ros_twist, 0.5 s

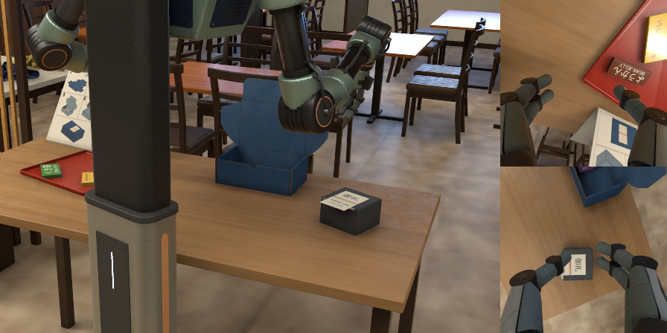R 447 -183 287, 9 35 -93, 100 -4 8, 33, tips 0 -26 146, 12 25 147, -12 25 147. L 315 411 119, 2 3 -100, -60 80 2, 84, tips 0 51 146, 12 -50 146, -12 -50 147. Base. Camera -994 -1011 715, 74 58 -33, 62 -78 3

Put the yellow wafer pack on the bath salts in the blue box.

right_twist: {linear: {x: 0.000, y: 0.001, z: 0.000}, angular: {x: 0.00, y: 0.00, z: 0.00}}
right_gripper: {position: 0.034}
right_thumb: {thumb_x: 0.000, thumb_y: 0.000, thumb_z: 0.000}
right_index: {index_x: 0.000, index_y: 0.000, index_z: 0.000}
right_middle: {middle_x: 0.000, middle_y: 0.000, middle_z: 0.000}
left_twist: {linear: {x: -0.212, y: 0.123, z: -0.036}, angular: {x: 0.15, y: 0.00, z: 0.36}}
left_gripper: {position: 0.084}
left_thumb: {thumb_x: 0.000, thumb_y: 0.000, thumb_z: 0.000}
left_index: {index_x: 0.000, index_y: 0.000, index_z: 0.000}
left_middle: {middle_x: 0.000, middle_y: 0.000, middle_z: 0.000}
cmd_vel: {linear: {x: 0.000, y: 0.000}, angular: {z: 0.000}}
